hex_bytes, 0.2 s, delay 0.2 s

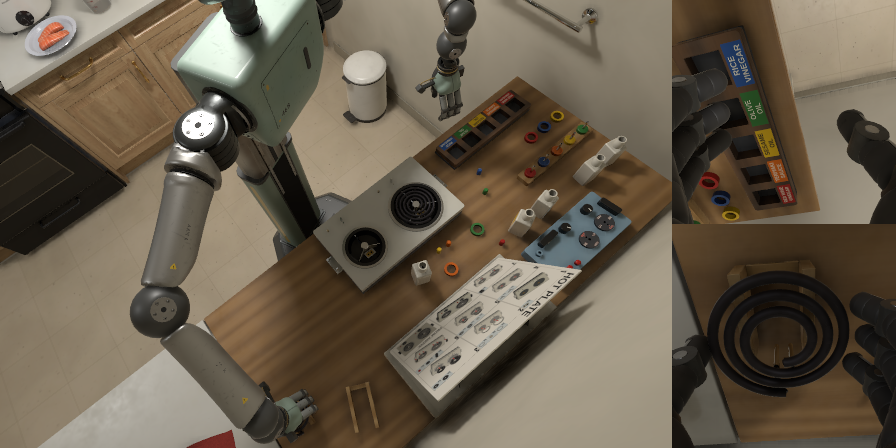R -266 1128 -58, 2 100 1, 78 -2 62, 97, tips 0 -59 145, 23 50 147, 0 56 147, -23 50 147. L 201 1019 839, 0 100 0, -34 0 94, 73, tips 0 46 145, 23 -45 147, 0 -45 147, -23 -45 147. Base. Camera 1204, -12 91 40, 99 13 0

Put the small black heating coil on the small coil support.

948A5C7DC800800800593800800800800800800800800800800800800800800800800800800693800800800800800800800800800800800800800800800
